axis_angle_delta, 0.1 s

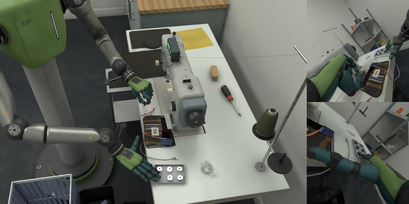R 657 -45 -25, 26 1 -97, 95 20 26, 96, tips 122 1 31, 26 136 105, 4 153 102, -18 145 97, -38 124 85. L 511 185 103, 58 -5 -81, -81 9 -58, 3, tips 18 -33 107, 19 -57 108, 6 -45 64, -10 -42 57, -22 -41 52. Camera 1101 -517 1127, -42 53 -74, 78 63 1

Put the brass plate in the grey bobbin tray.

right position: 0.0 -0.1 -0.3; rotation: -0.36 0.93 -0.13 0.6; thumb: 0.0 0.0 0.1; index: 0.0 0.0 -0.1; middle: 0.0 0.0 -0.1; ring: 0.0 0.0 0.0; little: 0.0 0.0 0.0
left position: 0.0 0.0 0.0; gripper: 0.0; thumb: 0.0 -0.4 -0.2; index: 0.1 0.5 -0.2; middle: 0.0 0.0 0.0; ring: 0.0 0.1 0.1; little: 0.1 0.1 0.1
